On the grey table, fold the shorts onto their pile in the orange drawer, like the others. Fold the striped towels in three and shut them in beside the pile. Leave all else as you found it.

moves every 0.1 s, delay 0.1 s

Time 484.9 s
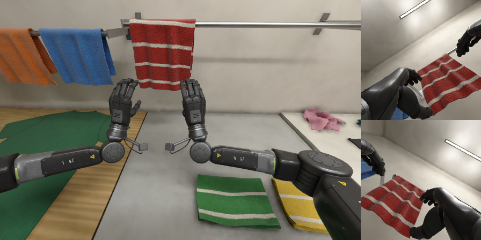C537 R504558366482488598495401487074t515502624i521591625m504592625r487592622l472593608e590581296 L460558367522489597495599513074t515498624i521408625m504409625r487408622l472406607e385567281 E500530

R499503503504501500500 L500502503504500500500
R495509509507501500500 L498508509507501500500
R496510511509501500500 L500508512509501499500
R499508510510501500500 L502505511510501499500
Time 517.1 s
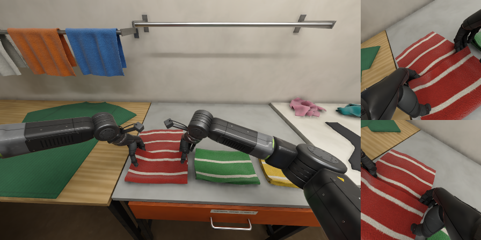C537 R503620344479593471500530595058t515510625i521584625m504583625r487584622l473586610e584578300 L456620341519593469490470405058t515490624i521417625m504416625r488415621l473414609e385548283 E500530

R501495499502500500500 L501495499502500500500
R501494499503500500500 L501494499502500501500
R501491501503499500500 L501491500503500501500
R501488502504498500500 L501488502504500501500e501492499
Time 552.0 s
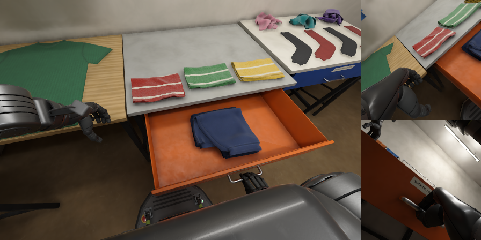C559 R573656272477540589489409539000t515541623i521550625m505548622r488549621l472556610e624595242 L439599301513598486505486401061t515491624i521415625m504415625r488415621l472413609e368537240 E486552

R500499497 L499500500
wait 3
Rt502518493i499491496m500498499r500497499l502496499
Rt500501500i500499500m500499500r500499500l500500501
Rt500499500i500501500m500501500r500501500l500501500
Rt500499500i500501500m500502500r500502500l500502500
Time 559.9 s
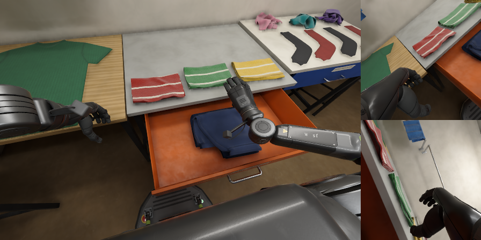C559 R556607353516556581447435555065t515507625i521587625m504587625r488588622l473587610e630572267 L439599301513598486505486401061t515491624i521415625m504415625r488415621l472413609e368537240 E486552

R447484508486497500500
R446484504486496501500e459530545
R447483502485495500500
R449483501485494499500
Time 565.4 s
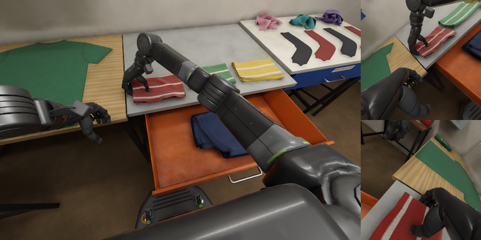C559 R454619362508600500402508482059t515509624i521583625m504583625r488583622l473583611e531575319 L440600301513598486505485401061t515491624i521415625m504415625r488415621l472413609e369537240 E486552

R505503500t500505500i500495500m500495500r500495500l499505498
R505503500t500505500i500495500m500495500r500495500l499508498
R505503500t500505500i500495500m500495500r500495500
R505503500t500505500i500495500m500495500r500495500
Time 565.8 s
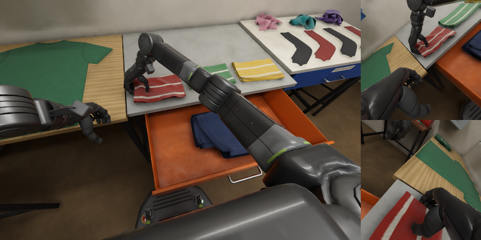C559 R455619362508600500402508482050t515512624i521577626m504577625r488577622l473585610e532576319 L440600301513598486504485401061t515491624i521415625m504415625r488415621l472413609e369537240 E486552

Rt500505500i500495500m500495500r500495500
R505504499i500494500m500495501r500495500
R505504499t500505500i500494499m500495500r500495500
R505504500i500494500m500495500r500495500
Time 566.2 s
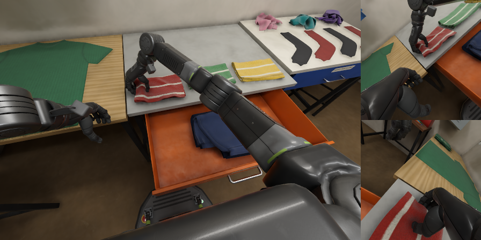C559 R457619362508600500402508482039t515516624i521570626m504571626r488570622l472590609e533576319 L440600301513598486505485401061t515491624i521415625m504415625r488415621l472413609e369537240 E486552

R505504500i500495500m500494500r500495500
R506504500t500504501i500495500m500495500r500494500
R506504500t500504501i500494500m500494500r500494500
R506504500t500503501i500494500m500494500r500494500
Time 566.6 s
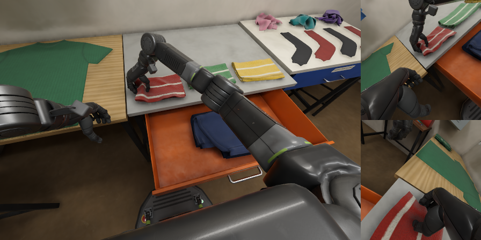C559 R457619362508600500402508482030t515520624i521565626m504565626r488565622l472590609e534577319 L440600301513598486505485401061t515491624i521415625m504415625r488415621l472413609e369537240 E486552

R505504500t500504500i500494499m500494499r500494500
R506504500t500505500i500493499m500494499r500494500
R506505500i500493499m500494499r500494499
R506505500t500505500i500494500m500495500r500494499
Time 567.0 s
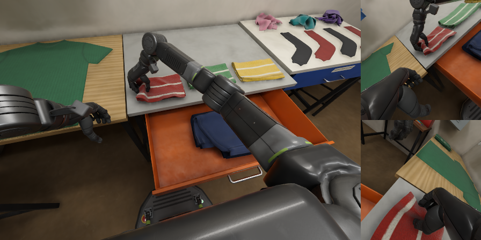C559 R459619363508600500402508482021t515523624i521559626m504559626r488558622l472590609e535577319 L440600301513598486505485401061t515491624i521415625m504415625r488415621l472413609e369537240 E486552

R506505501t501501500i500493500m500494500r500494499
Ri500492499m500494499r500495500
Ri500490498m500493499r500495500
Ri500495499m500493499r500495500
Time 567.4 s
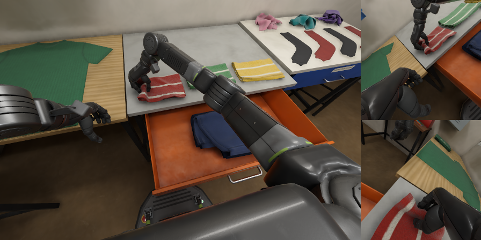C559 R459619363507600500402507482017t515523625i521555627m504554626r488552622l472590609e536577320 L440600301513598486505486401061t515491624i521415625m504415625r488415621l472413609e369537240 E486552

R505505500m500493499
Rt501519496i498489496m500495497
Rt503534489i497481491m501492494l501499500
Rt505545482i497475488m501489493l501498501
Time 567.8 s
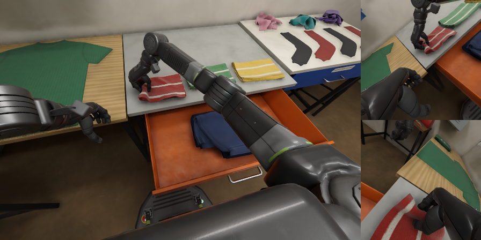C559 R459619363507600500402507482014t514521625i521551626m504550626r487547622l472590609e536577320 L440600301513598486505485401061t515491624i521415625m504415625r488415621l472413609e369537240 E486552

Ri497477488
Rt505542482m500488494l500498501
Rt506542481i496476487m501487493l500499500
hold
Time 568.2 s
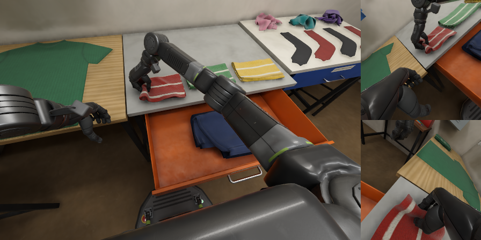C559 R460619363508600500402507482009t514526624i521550626m505550626r487548622l473588610e536577320 L440600301513598486504486401061t515491624i521415625m504415625r488415621l472413609e369537240 E486552

Rm500487493l500501500
Rt506543481m503487494
hold
R502502499m502486493
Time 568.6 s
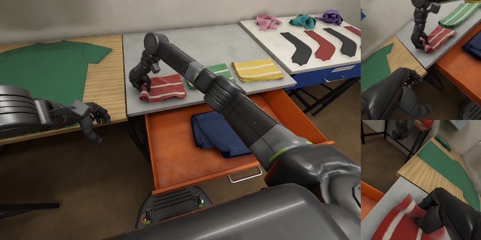C559 R460619363508600500402507482008t514526624i522550626m503549626r487548622l472587610e536577320 L440600301513598486505485401061t515491624i521415625m504415625r488415621l472413609e369537240 E486552

R502500499
R502499499
R502497499
R501496499
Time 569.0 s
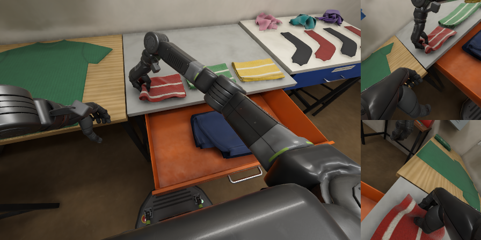C559 R460618363508600500402507482008t514527624i522550626m504549626r487548622l472587610e536577319 L440600301513598486505485401061t515491624i521415625m504415625r488415621l472413609e369537239 E486552

R501495499
R501493499
R501490499t506543480
R502486499
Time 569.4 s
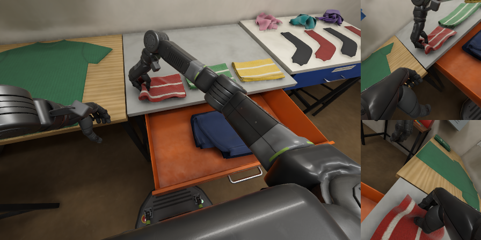C559 R460617363507600499402507482008t514527624i522550626m503549626r487548622l472587610e537577320 L440599300513598486505485401061t515491624i521415625m504415625r488415621l472413609e369537239 E486552

R503483500
R505479500
R505476500
R507475500
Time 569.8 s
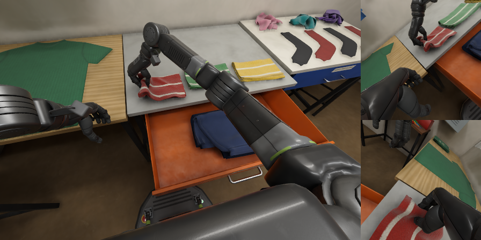C559 R461610363507600499402507482007t514527624i522550626m503549626r487548622l472588610e537574320 L440599300513598486505485401061t515491624i521415625m504415625r488415621l472413609e369537239 E486552

R508476500
R508477501
R507480500
R506487500
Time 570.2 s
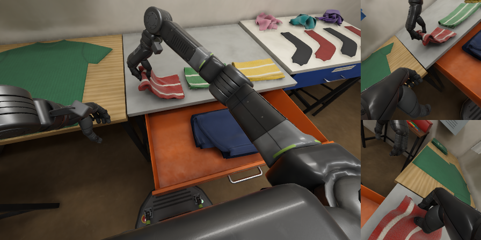C559 R463601363507600500402507482007t514527624i522550626m503549626r487548622l472588610e539570322 L440599300513598486505485401061t515491624i521415625m504415625r488415621l472413609e369537239 E486552

hold
hold
hold
hold
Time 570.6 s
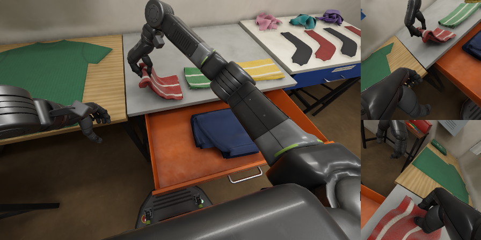C559 R465597363507600499402507482007t514527624i522550626m503549626r487548622l472588610e540569322 L440600300513598486505485401061t515491624i521415625m504415625r488415621l472413609e369537239 E486552

R508483501
R515468503
R520460505e510477506
R521463503
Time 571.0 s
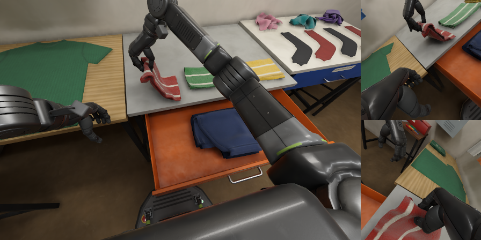C559 R468589364507600499402507482007t514527624i522550626m503549626r487548622l472588610e541566323 L440600300513598486505485401061t515491624i521415625m504415625r488415621l472413609e369537239 E486552

R522464503
R523466502
R524469501499502500500
R526470500499505500500
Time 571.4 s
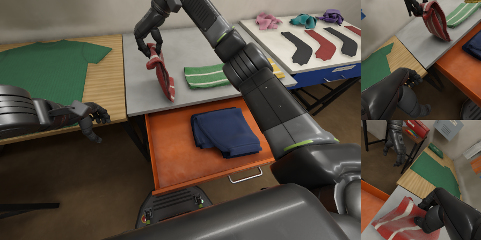C559 R477575366507600499402507483007t514527624i522550626m503549626r487548622l472588610e546558325 L440599300513598486505485401061t515491624i521415625m504415625r488415621l472413609e369537239 E486552

R530470497500509499500
R532471493500511499500
R535474490500512500500
R535478489500512500500
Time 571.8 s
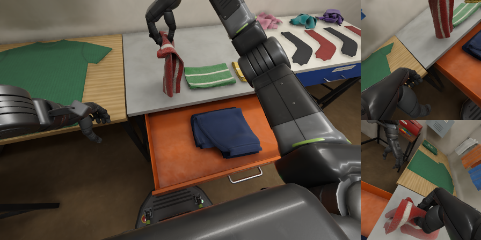C559 R489563364507600498400507496007t513527624i522550626m503549627r487548622l472588610e555554325 L440599300513598486505485401061t515491624i521415625m504415625r488415621l472413609e369537239 E486552

R534486490500513500500
R532493491499513500500
R530497492499514500500e532504494
R530497492500515499500
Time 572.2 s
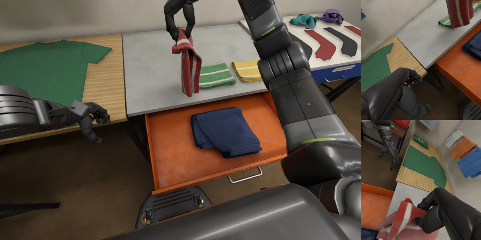C559 R502558360506600497401507514007t512528624i522550626m503550627r487548622l472588610e569556324 L440599300513598486505485401061t515491624i521415625m504415625r488415621l472413609e369537239 E486552

R529497492500515499500
R529497492500514500500t509543481
R528498492500514500500
R528498492499515500500
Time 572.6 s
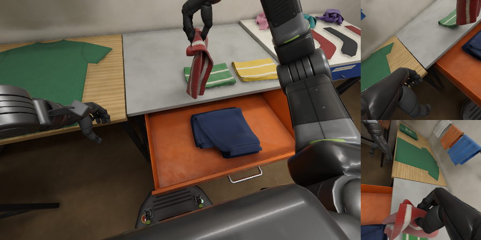C559 R514558357506600496406507535007t510528624i522549625m503550627r487549623l472588610e582558321 L440599300513598486505485401061t515491624i521415625m504415625r488415621l472413609e369537239 E486552

R527498493499515500500
R527498493500515500500
R527499494500515499500
R527499494500515499500
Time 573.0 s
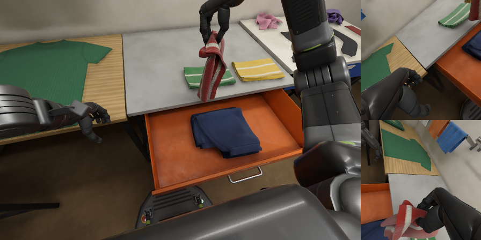C559 R526557355504600495416507554006t508528624i522549625m503550627r487549623l472588610e592559316 L440599300513598486505485401061t515491624i521415625m504415625r488415621l472413609e368537239 E486552

R526499495499515500500
R525499495499514500500
R525500496499514499500i496477488
R525501496500515499500t513542481
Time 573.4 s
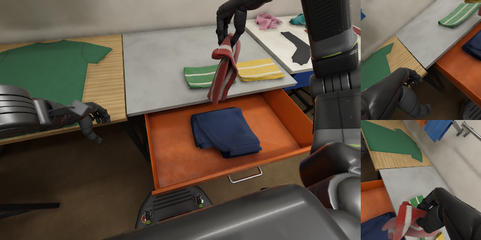C559 R536557353503600493430507571006t506528624i522548625m503550627r487549623l472588610e601559311 L440599300513598486505485401061t515491624i521415625m504415625r488415621l472413609e368537239 E486552

R525502496500515499500t513543480
R525502496499515499500r502493496
R524503497499515499500
R524503497499515499500
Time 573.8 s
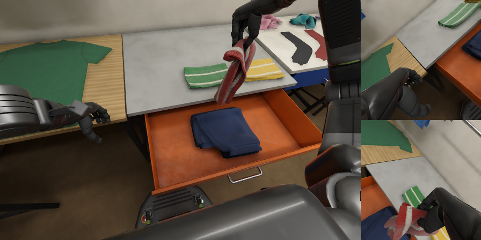C559 R547559352503600491447509584005t505529623i521547624m503550627r488549623l472588610e608559305 L440599301513598486505485401061t515491624i521415625m504415625r488415621l472413609e368537239 E486552

R524503497500515499500
R524504498500515499500
R523505498499515500500
R522504499499514500500
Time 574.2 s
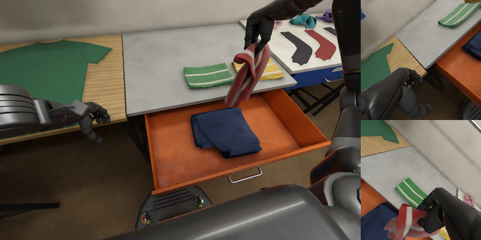C559 R557561351501600490466510594004t503529623i521546624m503550627r488549622l472588610e614559299 L439599301513598486505485401061t515491624i521415625m504415625r488415621l472413609e368537239 E486552

R514502499500508499500
R505500499500503499500
R499499499
hold
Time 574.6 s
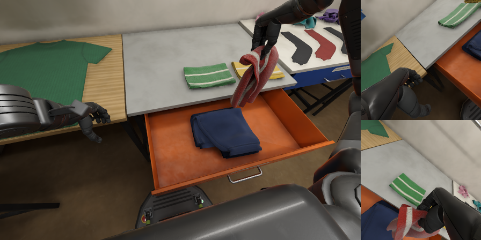C559 R562562351500599490475510596004t503529623i521546624m503550627r488549622l472588610e618559295 L439599301513598486505485401061t515491624i521415625m504415625r488415621l472413609e368537239 E486552

hold
hold
hold
R499499499
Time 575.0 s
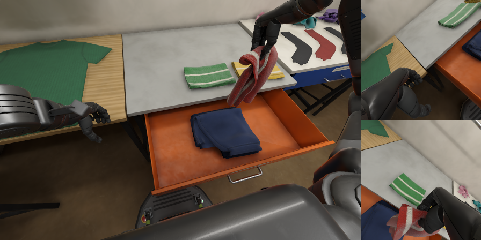C559 R562562351501599490475510596004t503529623i521545624m503550627r488549622l472588610e618559295 L439599301513598486505485401061t515491624i521415625m504415625r488415621l472413609e368537239 E486552

hold
hold
R499498498
hold
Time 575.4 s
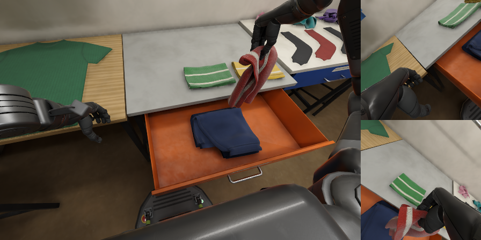C559 R561562351501599490475510596004t503529623i521545624m503550627r488549622l472588610e617559295 L439599301513598486505485401061t515491624i521415625m504415625r488415621l472413609e368537239 E486552

hold
hold
hold
hold
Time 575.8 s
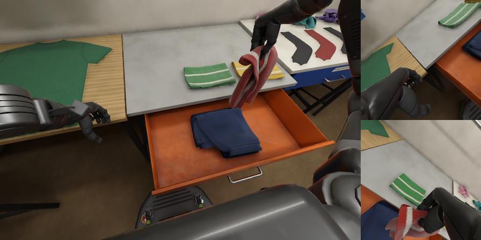C559 R561562351501599490475510596004t503529623i521545624m503550627r488549622l472588610e617559295 L439599301513598486505485401061t515491624i521415625m504415625r488415621l472413609e368537239 E486552

hold
B500499500
B497493500
B493482501
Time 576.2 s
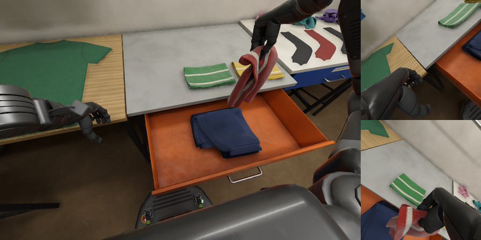C559 R561562351501599490475510596004t503529623i521545624m503550627r488549622l472588610e617559295 L440599301513598486505485401061t515491624i521415625m504415625r488415621l472413609e368537239 E486552

B489470501
R507500499 B485460501
R505501500500501501500 B481451501
B479445501
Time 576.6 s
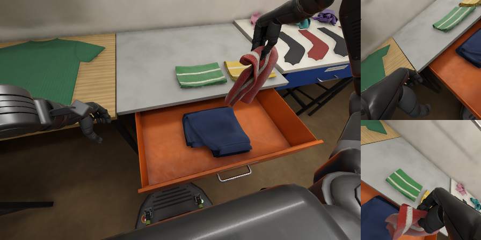C559 R562562351501599490475510596004t503529623i521545624m503550627r488549622l472588610e616559295 L440599300513598486504485401061t515491624i521415625m504415625r488415621l472413609e366537240 E486552

B478441502
R501498499 B478441502
B478442502
B479445501
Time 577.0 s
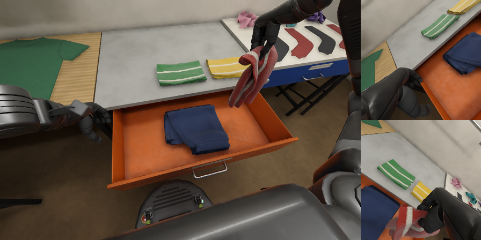C559 R561562351500599490476510596004t503529623i521545624m503550627r488549622l472588610e614559296 L439599301513598486505485401061t515491624i521415625m504415625r488415621l472413609e365537240 E486552

B481451501
B485461501
B489472501
B493483500
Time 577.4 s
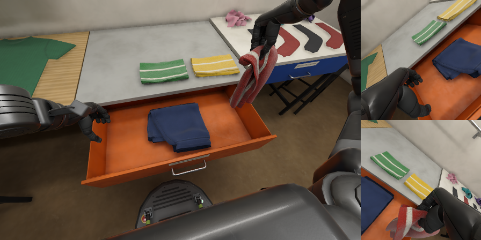C559 R561562351500599490476510597004t503529623i521545624m503550627r488549622l472588610e614559296 L439599301512598486505486401061t515491624i521415625m504415625r488415621l472413609e365537240 E486552

hold
hold
hold
R501500500
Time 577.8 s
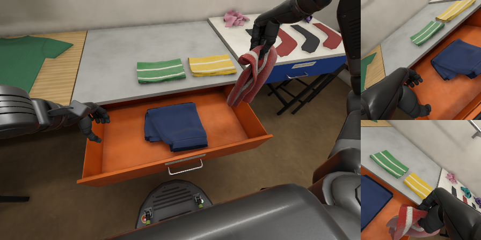C559 R561562351500599490476510596004t503529623i521545624m503550627r488549622l472588610e617559296 L439599300513598486505485401061t515491624i521415625m504415625r488415621l472413609e368537239 E486552

hold
hold
hold
hold
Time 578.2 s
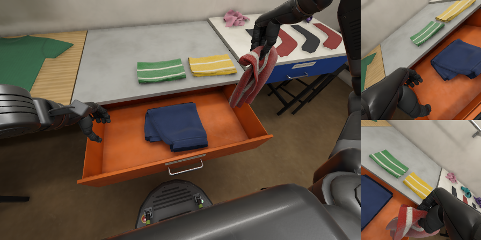C559 R561562351500599490476510596004t503529623i521545624m503550627r488549622l472588610e617559295 L439599301513598486505485401061t515491624i521415625m504415625r488415621l472413609e368537239 E486552

hold
hold
hold
hold
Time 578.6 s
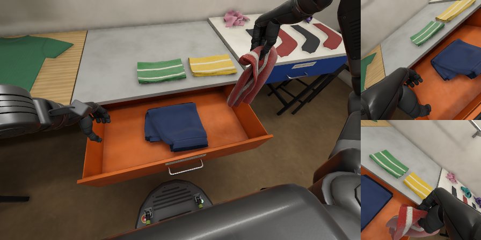C559 R561562351500599490476510596004t503529623i521545624m503550627r488549622l472588610e617559295 L440599301513598486505485401061t515491624i521415625m504415625r488415621l472413609e368537239 E486552

hold
hold
hold
hold
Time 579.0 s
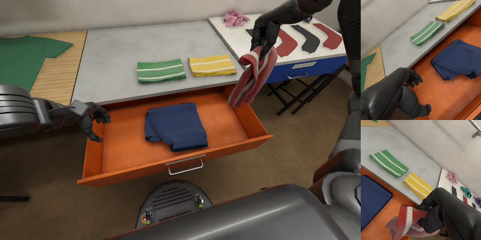C559 R561562351500599490476510596004t503529623i521545624m503550627r488549622l472588610e617559295 L439599301513598486505485401061t515491624i521415625m504415625r488415621l472413609e368537239 E486552

hold
hold
hold
hold
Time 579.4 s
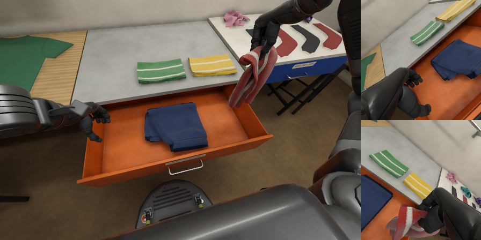C559 R561562351500599490476510596004t503529623i521545624m503550627r488549622l472588610e617559295 L439599301513598486505485401061t515491624i521415625m504415625r488415621l472413609e368537239 E486552

hold
hold
hold
hold
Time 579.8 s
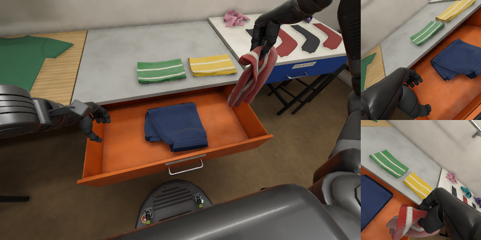C559 R561562351500599490476510596004t503529623i521545624m503550627r488549622l472588610e617559295 L439599301513598486505485401061t515491624i521415625m504415625r488415621l472413609e368537239 E486552

hold
hold
hold
hold
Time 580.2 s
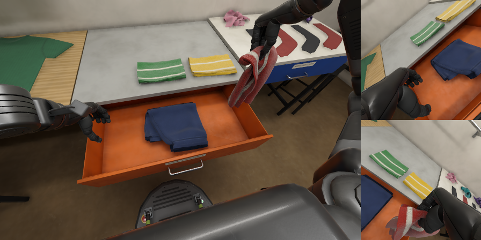C559 R561562351500599490476510596004t503529623i521545624m503550627r488549622l472588610e617559295 L439599301513598486505485401061t515491624i521415625m504415625r488415621l472413609e368537239 E486552

hold
hold
hold
hold
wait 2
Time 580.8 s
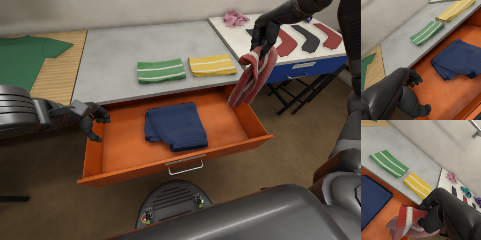C559 R561562351500599490476510596004t503529623i521545624m503550627r488549622l472588610e617559295 L439599301513598486505485401061t515491624i521415625m504415625r488415621l472413609e368537239 E486552

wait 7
R500499499
R500501497
R501504493500501500500
R502508489
R502512485
R503516481
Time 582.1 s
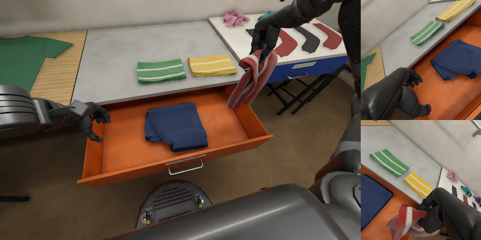C559 R562565349500599490476510597004t503529623i521545624m503550627r488549622l472588610e619559293 L440599301513598486505485401061t515491624i521415625m504415625r488415621l472413609e368537239 E486552

R504520479
R504523477
R504525476
R504527476
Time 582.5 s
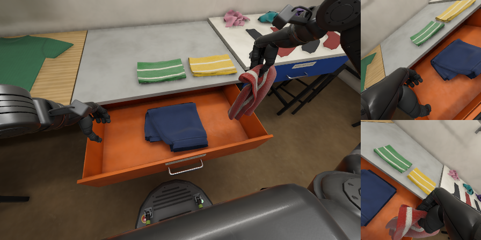C559 R563573341500599490476510597004t503529623i521545624m503550627r488549622l472588610e626558282 L439599301513598486505485401061t515491624i521415625m504415625r488415621l472413609e368537239 E486552

R504527477
R504527479
R503528482
R503529484
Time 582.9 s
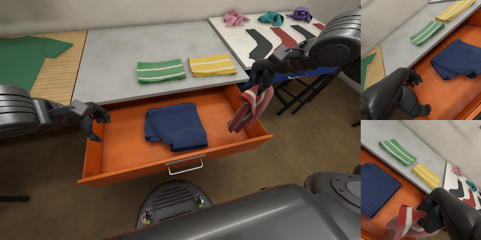C559 R565585331500599490476510597004t503529623i521545624m503550627r488549622l472588610e633548266 L439599301513598486505485401061t515491624i521415625m504415625r488415621l472413609e368537240 E486552

R503528486
R503527488
R502526490
R501525493
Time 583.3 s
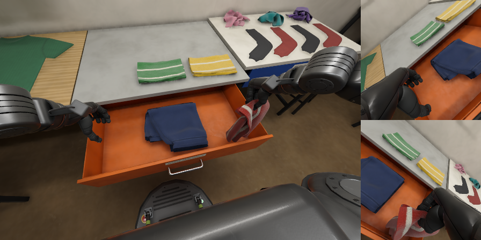C559 R566597325500599490476510597004t503529623i521545624m503550627r488549622l472588610e634541258 L439599301513598486505485401061t515491624i521415625m504415625r488415621l472413609e368537240 E486552

R501524495
R501522498499501499500
R500520500498501499500
R499518503498500499500
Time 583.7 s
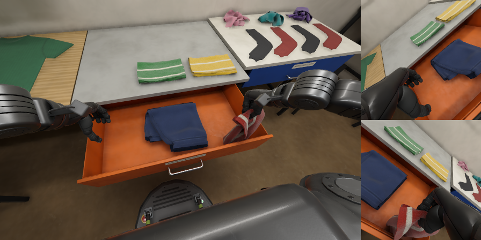C559 R567608323500599489476511597004t503529623i521545624m503550627r488549622l472588610e634540258 L439599301513598486505486401061t515491624i521415625m504415625r488415621l472413609e368537240 E486552

R499517504497500499500
R498515506497500499500
R497515508497500499500
R497514510496501499500
